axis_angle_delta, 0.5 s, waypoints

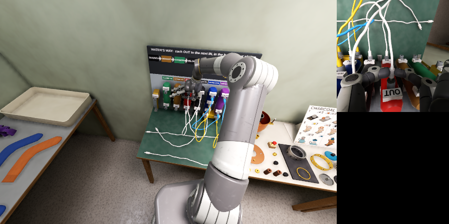R 718 -95 1049, 14 14 -98, 29 94 18, 7, tips 0 -18 157, 30 126 155, 0 12 160, -30 124 158. Base. Head -8 48. Camera 18 146 1712, 66 -9 -74, -14 -99 0

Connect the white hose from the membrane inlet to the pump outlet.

position: 0.4 -0.1 -0.1; rotation: -0.38 -0.84 -0.38 0.1; gripper: 0.0; thumb: 0.0 0.8 -0.4; index: 0.0 0.0 0.0; middle: 0.0 -1.3 -0.7; ring: 0.0 0.2 -0.2
base: 0.0 0.0 0.0
